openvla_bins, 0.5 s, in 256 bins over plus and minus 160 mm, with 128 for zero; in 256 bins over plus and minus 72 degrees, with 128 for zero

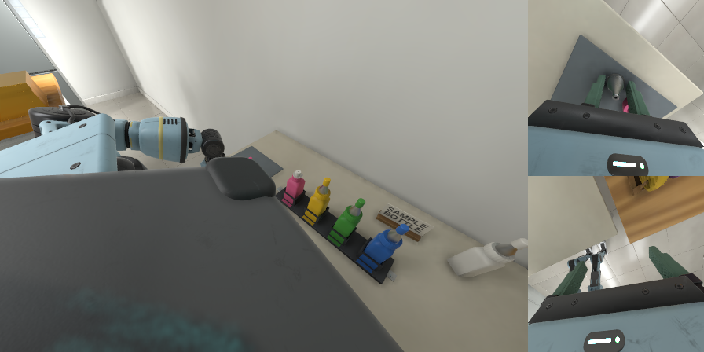R 412 395 50, 1 69 72, 52 61 -59, 110. L -167 41 703, -1 69 72, -91 -31 28, 38. Base. Head 58 47. Camera 559, 0 -69 -73

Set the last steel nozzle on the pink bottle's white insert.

128 128 128 128 128 128 255 128 128 128 128 128 128 39 128 128 128 128 128
